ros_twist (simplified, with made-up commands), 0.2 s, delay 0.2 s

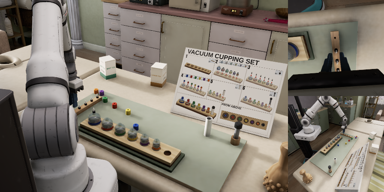R 567 211 79, 0 -1 -100, 36 93 -1, 20. Base. Camera -394 -309 698, 86 18 -48, 21 -98 1

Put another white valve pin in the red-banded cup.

twist: {linear: {x: 0.000, y: 0.001, z: -0.017}, angular: {x: 0.00, y: 0.00, z: 0.00}}
gripper: {position: 0.020}
cmd_vel: {linear: {x: 0.000, y: 0.000}, angular: {z: 0.00}}
